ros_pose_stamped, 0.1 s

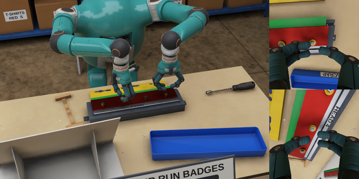R 615 -65 87, 0 1 -100, 90 43 0, 14, tips 0 -17 130, 12 15 130, -12 15 130. L 607 128 90, -1 1 -100, 11 99 0, 17, tips 0 19 130, 12 -15 131, -12 -16 131. Base. Camera 1699 -269 1021, -76 18 -63, 23 97 -1
right_pose: {position: {x: 0.6152, y: -0.0653, z: 0.0874}, orientation: {x: -0.532, y: -0.847, z: -0.003, w: 0.004}}
right_gripper: {position: 0.0143}
right_thumb: {thumb_x: 0.0000, thumb_y: -0.0166, thumb_z: 0.1299}
right_index: {index_x: 0.0115, index_y: 0.0148, index_z: 0.1305}
right_middle: {middle_x: -0.0115, middle_y: 0.0148, middle_z: 0.1304}
left_pose: {position: {x: 0.6072, y: 0.1285, z: 0.0899}, orientation: {x: -0.054, y: -0.999, z: -0.002, w: 0.006}}
left_gripper: {position: 0.0171}
left_thumb: {thumb_x: 0.0000, thumb_y: 0.0187, thumb_z: 0.1295}
left_index: {index_x: 0.0115, index_y: -0.0154, index_z: 0.1307}
left_middle: {middle_x: -0.0115, middle_y: -0.0157, middle_z: 0.1307}
base: {forward: 0.0000, left: 0.0000, turn_left: 0.000}

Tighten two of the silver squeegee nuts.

right_pose: {position: {x: 0.6149, y: -0.0652, z: 0.0877}, orientation: {x: -0.532, y: -0.847, z: -0.004, w: 0.004}}
right_gripper: {position: 0.0140}
right_thumb: {thumb_x: 0.0000, thumb_y: -0.0168, thumb_z: 0.1296}
right_index: {index_x: 0.0115, index_y: 0.0143, index_z: 0.1308}
right_middle: {middle_x: -0.0115, middle_y: 0.0144, middle_z: 0.1307}
left_pose: {position: {x: 0.6185, y: 0.1237, z: 0.0878}, orientation: {x: -0.028, y: -1.000, z: -0.001, w: 0.002}}
left_gripper: {position: 0.0114}
left_thumb: {thumb_x: 0.0000, thumb_y: 0.0157, thumb_z: 0.1295}
left_index: {index_x: 0.0115, index_y: -0.0144, index_z: 0.1306}
left_middle: {middle_x: -0.0115, middle_y: -0.0147, middle_z: 0.1307}
